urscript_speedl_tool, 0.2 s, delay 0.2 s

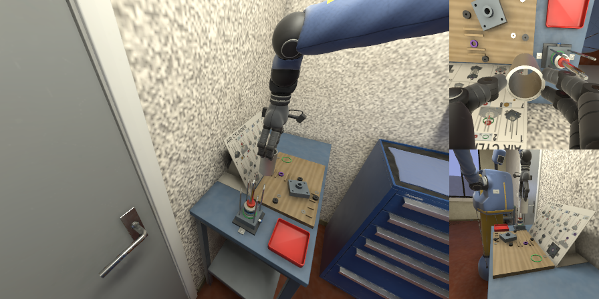R 171 336 502, 1 100 2, -56 2 -83, 50, tips 0 -37 176, 15 35 178, -15 37 178. Base. Camera 619, 0 56 83, 100 0 0

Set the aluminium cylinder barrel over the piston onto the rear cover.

speedl(in_tool([-0.010, 0.204, -0.121, -0.02, 0.00, -0.04]), a=5)
rq_move(196)
set_thumb([0.000, 0.000, 0.000])
set_index([0.000, 0.000, 0.000])
set_middle([0.000, 0.000, 0.000])
set_base([0.000, 0.000, 0.00])
